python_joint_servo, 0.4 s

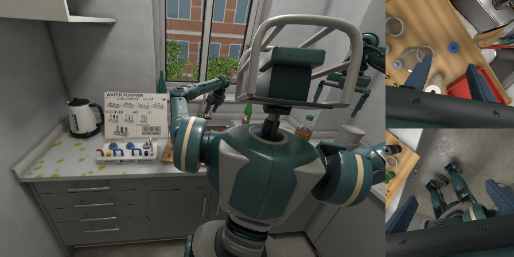R joints 161 53 -112 107 -39 113 -95, 281 -249 460, 0 0 -100, -48 -88 0, 110. L joints 98 26 -90 65 77 -98 88, 612 223 223, 17 26 -95, 78 -63 -3, 56. Torso joints 391. Base. Camera -428 116 686, 85 17 -50, 24 -97 7
right.servo_j([2.816, 0.930, -1.948, 1.865, -0.683, 1.977, -1.658])
right.gripper.move(0.110)
left.servo_j([1.709, 0.447, -1.566, 1.136, 1.345, -1.712, 1.543])
left.gripper.move(0.056)
torso.move(0.391)
base.move(0.000, 0.000, 0.000)

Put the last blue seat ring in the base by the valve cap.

right.servo_j([2.818, 0.926, -1.946, 1.856, -0.680, 1.982, -1.660])
left.servo_j([1.573, 0.395, -1.650, 1.066, 1.294, -1.532, 1.667])
torso.move(0.389)
